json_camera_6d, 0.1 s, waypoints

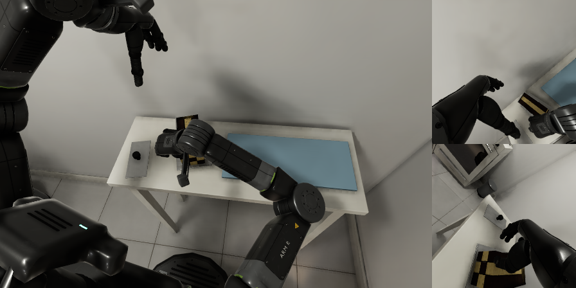R -131 32 749, 10 23 97, -98 -15 13, 41, tips 15 19 124, 24 74 125, 6 75 125, -10 40 66, -22 39 59. L -139 -175 496, 8 56 83, -28 81 -52, 96, tips 15 12 123, 21 -106 124, 4 -106 125, -13 -107 122, -28 -104 102. Base. Camera 742, -8 -56 -83
{"right": {"position": [-0.131, 0.032, 0.749], "rotation": [-0.173, 0.961, -0.215, -0.980, -0.147, 0.133], "gripper": 0.041, "thumb": [0.015, 0.019, 0.124], "index": [0.024, 0.074, 0.125], "middle": [0.006, 0.075, 0.125], "ring": [-0.010, 0.040, 0.066], "little": [-0.022, 0.039, 0.059]}, "left": {"position": [-0.139, -0.175, 0.496], "rotation": [0.956, 0.191, -0.221, -0.281, 0.807, -0.520], "gripper": 0.096, "thumb": [0.015, 0.012, 0.123], "index": [0.021, -0.106, 0.124], "middle": [0.004, -0.106, 0.125], "ring": [-0.013, -0.107, 0.122], "little": [-0.028, -0.104, 0.102]}, "base": [0.000, 0.000, 0.000]}

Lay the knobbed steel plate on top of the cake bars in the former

{"right": {"position": [-0.149, 0.026, 0.752], "rotation": [-0.260, 0.936, -0.237, -0.960, -0.223, 0.172], "gripper": 0.040, "thumb": [0.015, 0.018, 0.124], "index": [0.024, 0.074, 0.125], "middle": [0.006, 0.074, 0.125], "ring": [-0.010, 0.040, 0.066], "little": [-0.020, 0.038, 0.059]}, "left": {"position": [-0.139, -0.174, 0.496], "rotation": [0.956, 0.191, -0.221, -0.281, 0.807, -0.519], "gripper": 0.096, "thumb": [0.015, 0.012, 0.123], "index": [0.021, -0.106, 0.124], "middle": [0.004, -0.106, 0.125], "ring": [-0.013, -0.107, 0.122], "little": [-0.028, -0.104, 0.102]}, "base": [0.000, 0.001, 0.000]}
